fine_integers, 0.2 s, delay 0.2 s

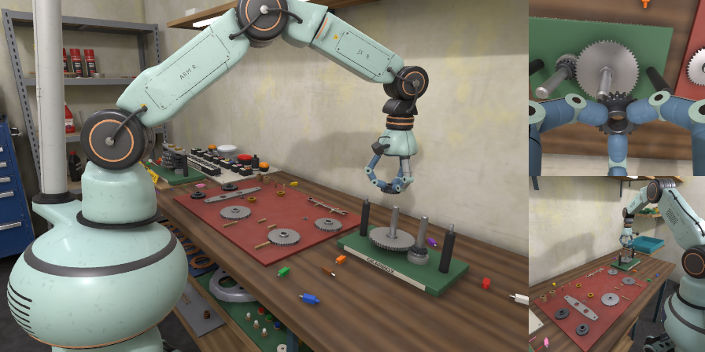R 418 -428 981, 0 0 -100, 65 76 0, 21, tips 0 -17 131, 17 8 132, -16 10 131. Base. Camera -362 -630 1246, 76 58 -30, 61 -79 1
41814,-42844,98059,10923,29451,-7,2060,0,-1725,13138,1687,849,13151,-1584,1005,13128,0,0,0

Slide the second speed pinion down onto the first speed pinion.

40202,-50371,97815,11627,29145,-27,585,0,503,11188,-1513,-651,9751,1217,-895,9928,-5,-8,1
